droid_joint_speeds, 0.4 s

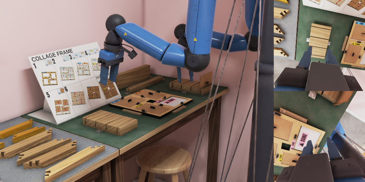R joints -16 -12 112 -1 -105 71, 331 -146 108, -8 -5 -100, -81 -58 9, 44. L joints 15 -4 120 3 -105 -15, 425 298 195, 20 0 -98, -1 -100 0, 44. Torso joints 809. Base. Camera -549 1426 614, 57 -77 -30, -81 -59 -1

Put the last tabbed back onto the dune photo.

[1.07, -0.18, 0.25, 0.06, 0.09, -0.04, 0.54, 0.00, 0.00, 0.00, 0.00, 0.00, 0.00, 0.54, 0.000, 0.000, 0.000, 0.000]
